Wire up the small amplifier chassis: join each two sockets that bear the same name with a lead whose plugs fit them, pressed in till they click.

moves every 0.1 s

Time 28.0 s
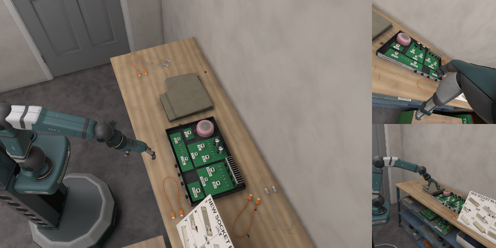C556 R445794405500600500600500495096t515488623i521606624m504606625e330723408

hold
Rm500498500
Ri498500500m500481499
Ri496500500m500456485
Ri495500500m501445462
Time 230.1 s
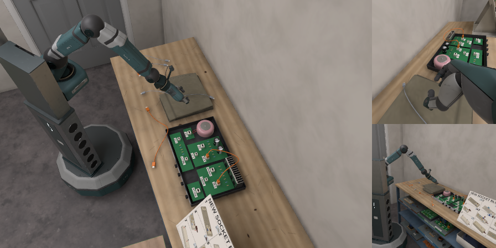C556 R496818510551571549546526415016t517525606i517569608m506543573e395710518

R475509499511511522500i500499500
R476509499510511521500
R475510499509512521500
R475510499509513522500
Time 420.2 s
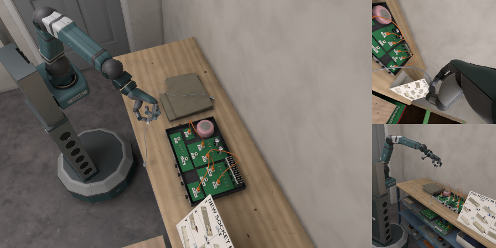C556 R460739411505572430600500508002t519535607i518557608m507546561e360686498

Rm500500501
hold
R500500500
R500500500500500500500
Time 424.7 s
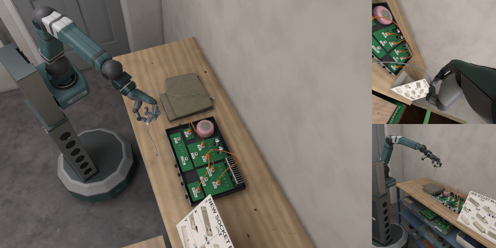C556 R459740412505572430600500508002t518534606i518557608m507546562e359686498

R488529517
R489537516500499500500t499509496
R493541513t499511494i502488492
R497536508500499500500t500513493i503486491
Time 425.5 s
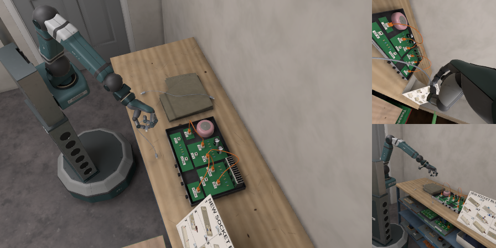C556 R455767421507572431600500509002t516534607i519557608m507546562e360686498

R508540510508504497500
R511540514513507495500
R514538517517510495500t502510494i502489493
R515536520519512495500t503513493i503488492
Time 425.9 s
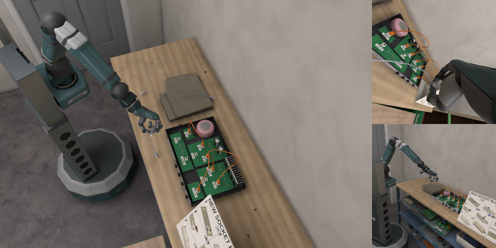C556 R459785426505583445600493498002t517534607i518557608m507546562e368690494

R516537521520513495500t503515492i503486491
R516538521520513495500t503517490i504484489
R516538521519514495500t502519489i504483488
R514536520518514494500t503521487i505481486
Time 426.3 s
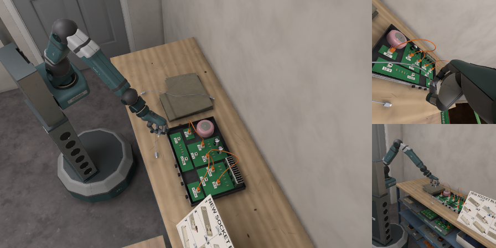C556 R466802436503596471596489476002t517534607i518557608m507546562e378696490

R513532518517515493500
R510525514514515491500
R507520509512514490500
R505516507510513489500
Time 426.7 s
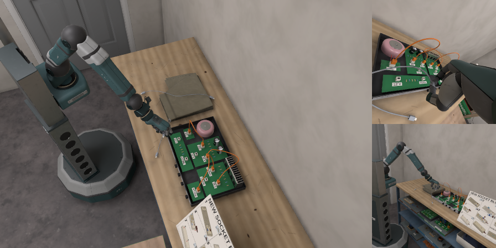C556 R470813442511599491587486453002t517534607i518557608m507546562e385701488

R505513506509512489500t502517490i503484489
R504513505508511489500t502513493i503487492m500500499
R504513505508510489500t501509495i502491494
R504513505509510488500
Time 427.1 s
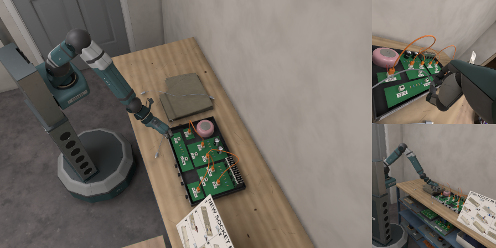C556 R473819445527596500575480437002t517534607i518557608m507546562e389705486

R504513505509510488500m500500501
R504513504509510489500
R503513504510510489500
R504513505510509488500
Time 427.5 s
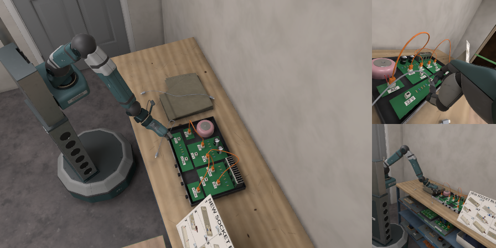C556 R475824447543590508560478423002t517534606i519557608m507546562e393709485

R504514505510509488500
R504514505510509489500
R504514505511508489500
R504514505511508488500
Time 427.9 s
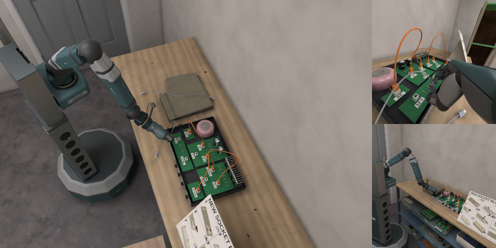C556 R478830450559579515546482413002t517534606i519557608m507546562e398716483

R504514505511508488500
R504514505510507488500
R503513505510506489500
R502510504508505492500
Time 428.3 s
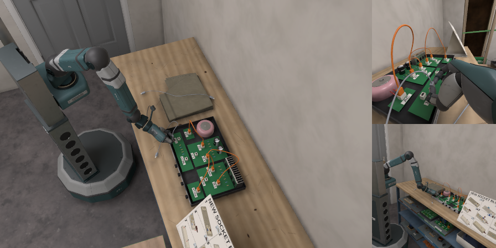C556 R480835452573566519535488407002t517534606i519557608m507546562e404724481

R502506502505503495500
R501503501
R500501500
R500500500500500500500
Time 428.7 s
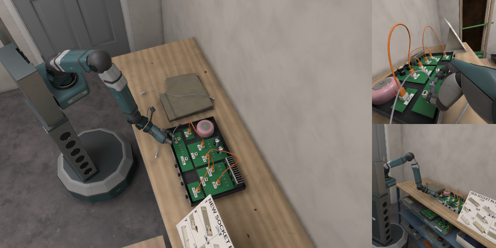C556 R481837453577560520531492405002t517534606i519557608m507546562e405726481

hold
hold
hold
R503500501502501500500
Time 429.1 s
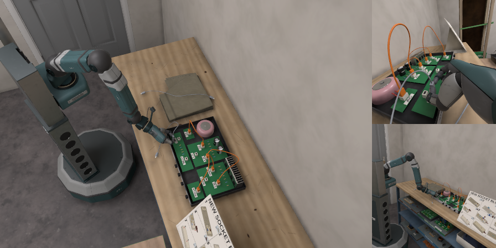C556 R481837453577560520531492405002t517534606i519557608m507546562e405726481

R508501502505501500500
R513502504508502500500
R514503506509502500500t502510495m500499500
R511504505507502500500
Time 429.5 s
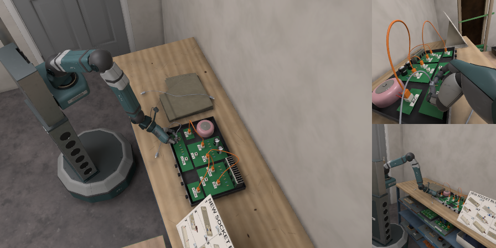C556 R485838454578558524528502404002t517534606i519557608m507546563e406727482

R506505502504501500500
R503503500
hold
hold
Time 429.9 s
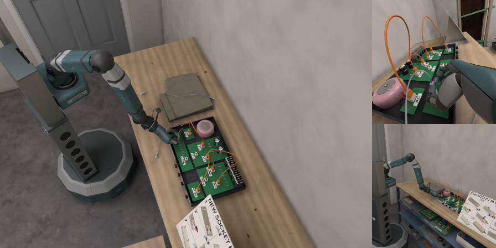C556 R487839455578557526527506404002t518534606i519557608m507545562e407728483

hold
hold
hold
hold
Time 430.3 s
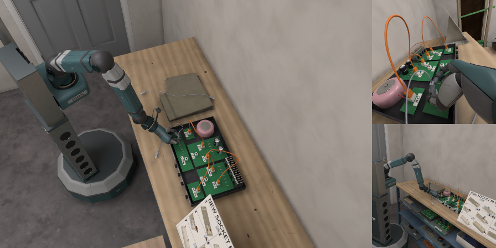C556 R487839455578557526527505404002t518534606i519557608m507545562e407728483

hold
hold
hold
hold
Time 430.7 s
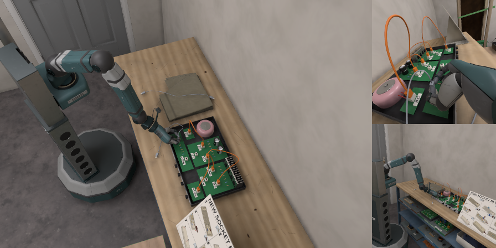C556 R487839455578557526527505404002t518534606i519557608m507545562e407728483

hold
hold
hold
hold
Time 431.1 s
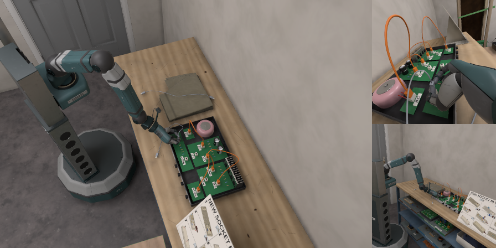C556 R487839455578557526527505404002t518534606i519557608m507545562e407728483

R499501501498499501500
R499502501496497501500
R500503501496498500500
R500503501
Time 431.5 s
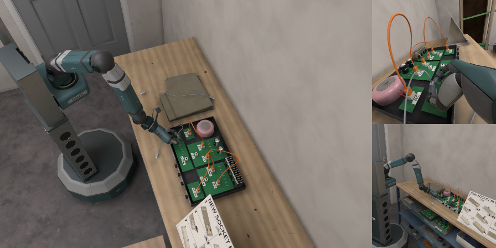C556 R487840455577559525530502404002t518534606i519557608m507545562e408729483

R500502501
R500503501t502511494i501490494
R500504501t502513493i501488493
R500505501t502515493i502486492
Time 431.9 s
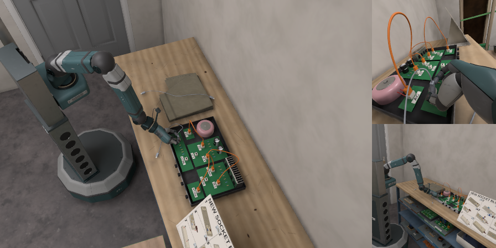C556 R487841455577558525530501405001t519535606i520557608m507545562e408730482

R501505501t502516492i502484490
R501504500t502518489i497483487
R500505500t503519488i501480486
Ri504481486
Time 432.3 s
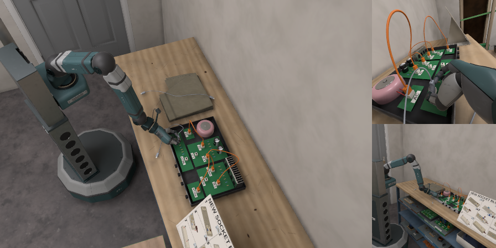C556 R487842455577558525530501405001t520535606i519557608m507545562e408731482

hold
hold
hold
hold
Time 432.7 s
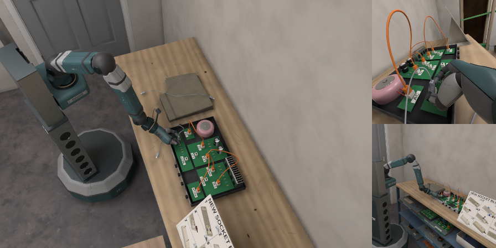C556 R487842455577558525530501405001t520535606i518557608m507545562e408731482

hold
hold
hold
hold
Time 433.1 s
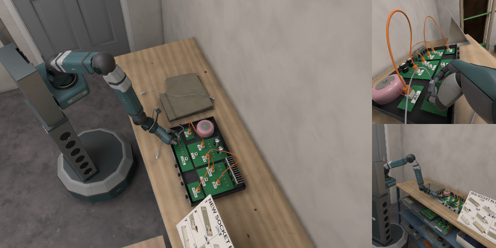C556 R487842455577558525530501405001t520535606i518557608m507545562e408731482

hold
R499503502t502524483i506476481
R500503503t502525482i506476480
R500504503t502526482i506475480
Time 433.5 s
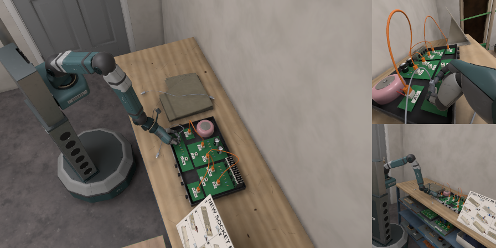C556 R487841455577558525530501405001t520535606i518558608m507545562e408731482

R500505504
R500506503
R500507503500500501500
hold
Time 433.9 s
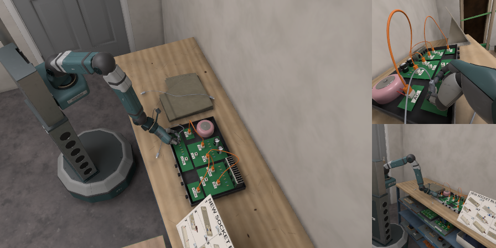C556 R487842455577558525530501405001t519535606i519558608m507545562e408731482

R500507503
R500507503501500501500
hold
Rt501520487i504480486
R499503502t500507496i501492496
R499500500t500499500i500501500
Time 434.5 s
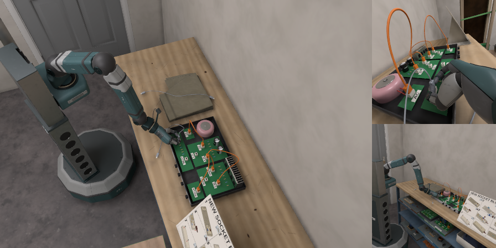C556 R487842456577559525530501405001t519536606i518558609m507545562e408731482

R499498500t500496501i500503500
R500498500t500494501i500504500
R501495500
R502492501t500498500i500503500m500500501
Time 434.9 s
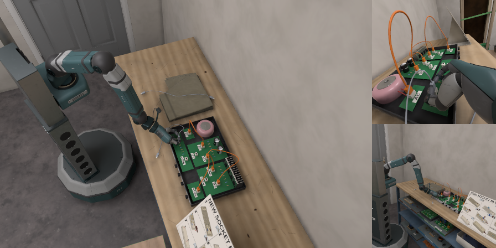C556 R487840456577559525530502405008t519530607i518562609m507545563e408730483

R503488502m500499505
R504486501t499501499i500501499m500499506
R502491501t499500500m500500506
Rm500500506
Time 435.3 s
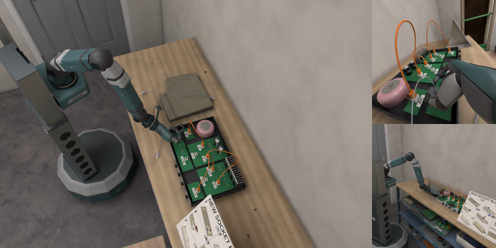C556 R488836456577558526531502405008t518531606i518563608m507544569e406726484

Rt499500500m500500505
Rm500500504
hold
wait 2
R500501501
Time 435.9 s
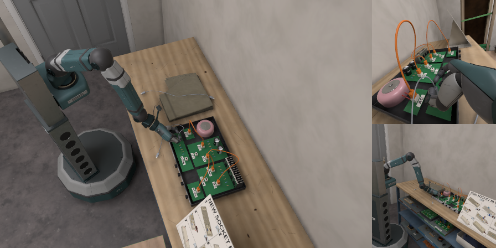C556 R488836456577558526531502405008t518531606i518564608m507544574e406726484

hold
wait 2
Rt500505500i500495500
R499500501
Ri500495500
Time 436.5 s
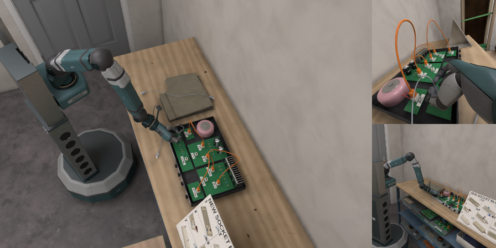C556 R488836457577558526531502405003t518534606i518560608m507544574e407726484

R500501500i501495500
R500503500t500501500i501495500
R500505500t500496500i501495500
R501508500t500496500i500495500
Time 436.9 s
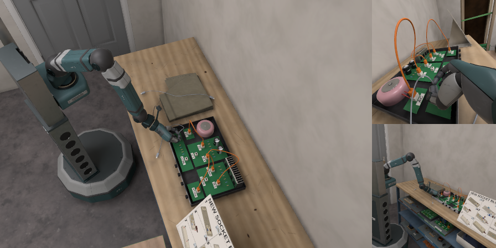C556 R488837456577558526531502405000t518535606i519554608m507544574e407727484

R501511500i500496500
R500514500i500497500
R498518501i500497501
R497522502
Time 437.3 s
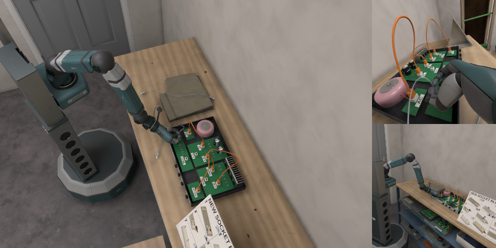C556 R489839455578557525530501405000t518532606i520549604m507544574e408730483

R497525504i500499503
R496525505
R496524506i499500503
R503502500500500500500
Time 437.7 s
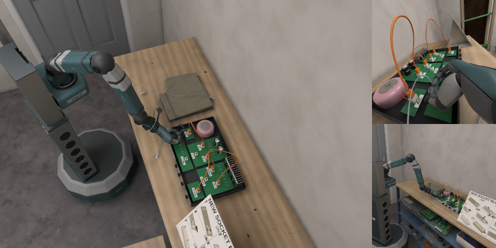C556 R489839455578557525530500405000t519532606i520549603m507544574e408731483

Ri498504504
Rt499502499i499502502m500500499
Rt499503499m500500497
R500503499i500500501
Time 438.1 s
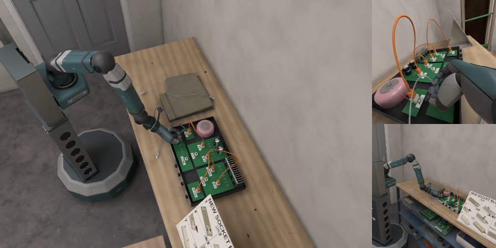C556 R490839455578557525531500405000t519533606i520551606m507544573e408730483

Rt499502500m500500497
R500502499
R500501499m500500498
R500500500
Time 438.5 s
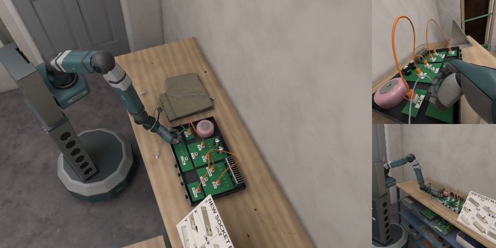C556 R490838455578557525530500405000t519534606i520551606m507544570e408730483

Rt499506498i500496499
Ri501495498
R499499501501500501500t499505498i500498499m500500501
R497497503501500502500t499502499i499505500m499500502
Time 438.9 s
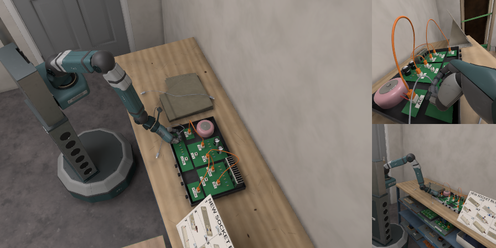C556 R490838455578557525530501405000t519535606i520550607m507544569e408729483

R492496501t499499500i499509501
R487496499500501500500i499509501m500500502
R486498497500502500500i499507501m500500502
R490499497i499503501m500500502
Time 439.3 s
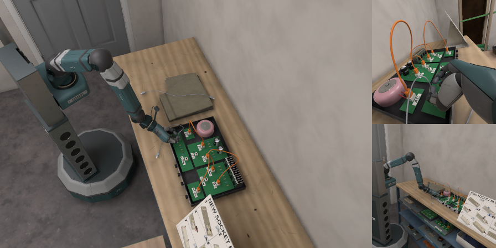C556 R485837455578558524529501404002t518535606i518559608m506544572e406726483

R494500499m500500502
hold
Rm500500501
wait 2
R500500499
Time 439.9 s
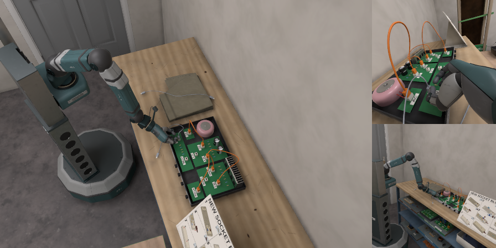C556 R483837455578558524528501404003t518534606i518560608m506544574e406726482

hold
R500500498
hold
hold
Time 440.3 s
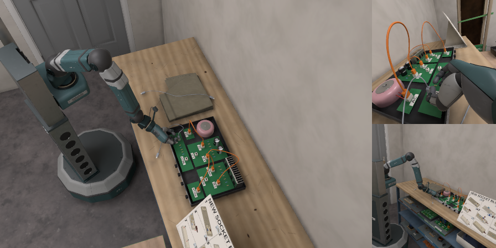C556 R484837454578558524528501404003t518534606i518560608m506544574e405726482

hold
Rt500504500i501494499
hold
hold
Rt500502500i501495500
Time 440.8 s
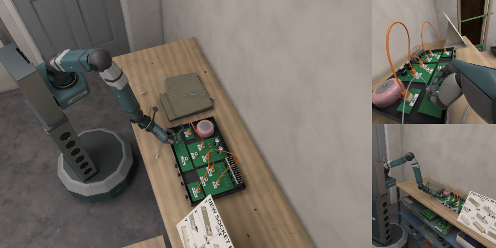C556 R483837454578558524528501404000t518538606i519555608m506544574e405726482

hold
Rt500499500
R498499500t500504497i500495497
R495495499500501500500t502513492i503487491m500500497
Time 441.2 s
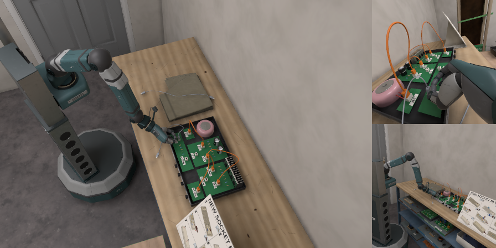C556 R483837454578558523528501404000t518539605i519551607m506544574e405726482

R489490497t504522485i505480484
R481482494500503500500m500500497
R474475492500504500500t503518489i504485489m500500497
R467468490500505500500t502514491i503489491m500500497
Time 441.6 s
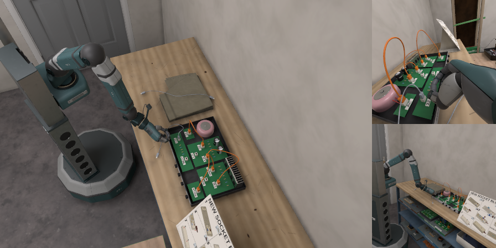C556 R474828451579558520524501403000t518540606i520550607m506544569e400718482

R465467490500505500500t501510494i502492494m500500497
R468470491500505500500t500505496i501496497m500500497
R474476493500504501500t500501499i500501500m500500497
R483484495500503501500t500500499i500502500m500500497
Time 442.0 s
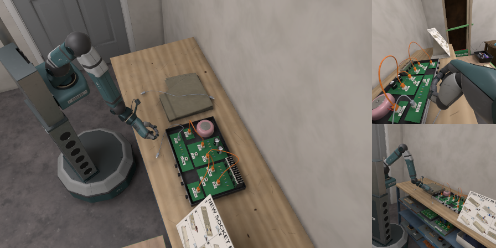C556 R461816447580559515517501402000t517539605i520551607m507544566e388705484

R491491497
R496497499m500500501
Rt501502499i501497499m500500502
R500500500t502513492i503488492m500500503
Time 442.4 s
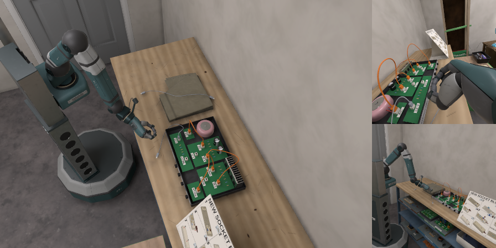C556 R459814447580559514516501401000t518540605i520551607m507544566e386703484

Rt504522484i505480483m500500501
Rt504521484i505482484
R501500499498499502500t502509493i502494493m500500502
R501500498494497504500t500491500i499512501
R501500497490494507500t499482501i498522502m500498505
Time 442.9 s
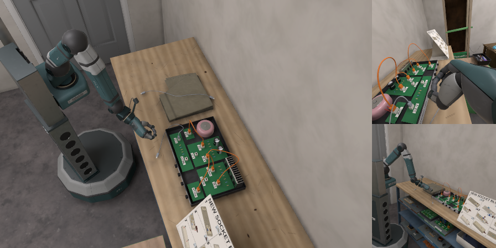C556 R460814446578561514519498402000t518540603i520552605m507544568e385703484

R501500496487492510500t499483503m500498504
R501500495484490512500t499488502m500500505
R502501494482488513500t500496501i499503501
R502501494481487514500i499499500
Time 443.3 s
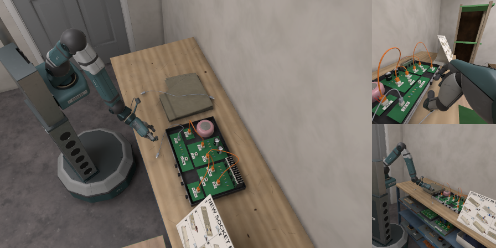C556 R460815444564576508535480408020t517523606i517572608m507543574e384702484

R502501495482487514500
R502501495482487514500t500501500
R502501495482487514500
R501502495482486514500i500499500
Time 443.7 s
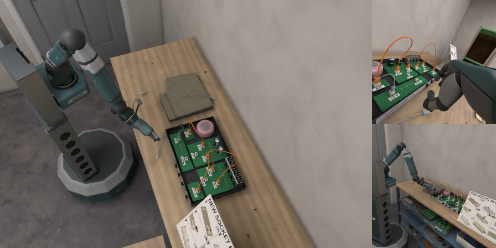C556 R460817441546589496557467425019t517523606i517571608m507543574e384702485

R501502495482486513500
R502502496482486513500t500501500i500499500
R502502496482486513500i500499500
R501502496482486513500
